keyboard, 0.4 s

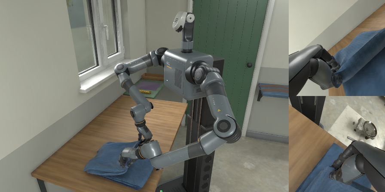R -38 763 1005, -39 90 18, 83 43 -36, 2, tips 18 31 125, 24 50 125, 6 50 125, -12 46 120. L -116 764 829, -27 96 12, 87 29 -39, 3, tips 14 -33 123, 24 -53 125, 6 -54 127, -13 -51 122. Base. Camera 895, -1 41 91, 100 3 0

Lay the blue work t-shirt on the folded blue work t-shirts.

R> d32 f22 s13 i1 j3 x2 L> d31 f21 s14 i1 j2 x3
